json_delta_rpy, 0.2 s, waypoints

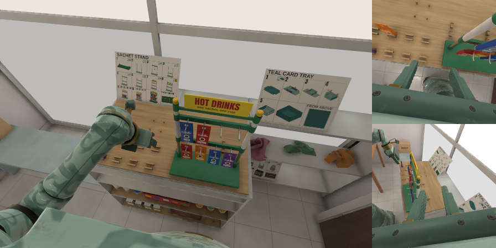R 460 -384 585, 38 84 -40, 90 -22 39, 31. L 385 228 283, 42 -3 -91, -5 -100 0, 64. Base. Head 12 50. Camera 90 16 773, 63 13 -77, 21 -98 0

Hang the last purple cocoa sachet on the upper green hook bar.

{"right": {"position": {"x": -0.2, "y": 0.1, "z": 0.0}}, "left": {"position": {"x": -6.3, "y": 56.1, "z": -23.5}, "rotation": {"roll": 0.2, "pitch": 1.4, "yaw": 0.1}}, "base": {"forward": -0.1, "left": 0.0, "turn_left": 0.0}}
